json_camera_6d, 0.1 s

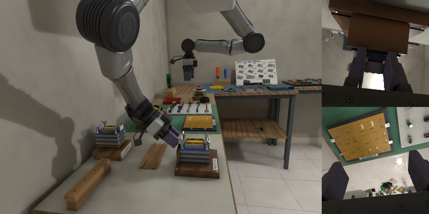R 161 -169 1117, 6 97 25, 30 -26 92, 94. L 52 115 685, 75 66 1, 22 -26 94, 29. Base. Camera 379, -7 -97 -25
{"right": {"position": [0.161, -0.169, 1.117], "rotation": [-0.951, -0.016, 0.310, 0.304, -0.256, 0.918], "gripper": 0.094}, "left": {"position": [0.052, 0.115, 0.685], "rotation": [-0.624, 0.704, 0.339, 0.218, -0.260, 0.941], "gripper": 0.029}, "base": [0.000, 0.000, 0.000]}

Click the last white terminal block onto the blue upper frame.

{"right": {"position": [0.162, -0.170, 1.118], "rotation": [-0.951, -0.016, 0.310, 0.304, -0.257, 0.918], "gripper": 0.094}, "left": {"position": [0.053, 0.118, 0.687], "rotation": [-0.639, 0.692, 0.336, 0.215, -0.258, 0.942], "gripper": 0.000}, "base": [0.000, 0.000, 0.000]}
